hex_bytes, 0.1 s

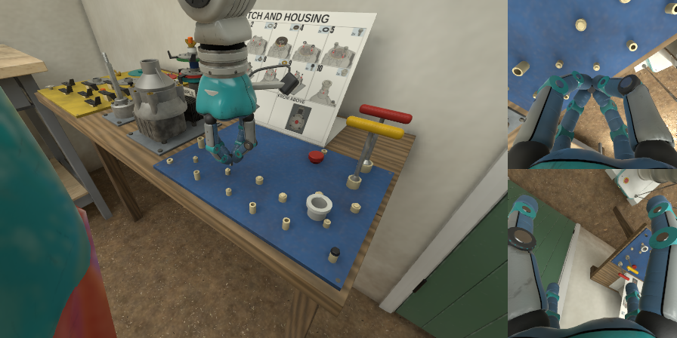R 394 -212 -61, 0 100 0, -68 0 73, 126, tips 0 -73 123, 72 0 123, 0 72 123, -72 0 123. L -36 200 300, 1 100 1, 83 0 -56, 8, tips 0 9 122, 10 0 123, 0 -12 123, -10 0 122. Base. Head 47 37. Camera 1089, 0 61 79, 100 0 0

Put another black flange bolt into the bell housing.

80080080080080080000080080080080080080080080080080080080081C7637D1800800800FFF800800800800800800800800800800800800800800800800800
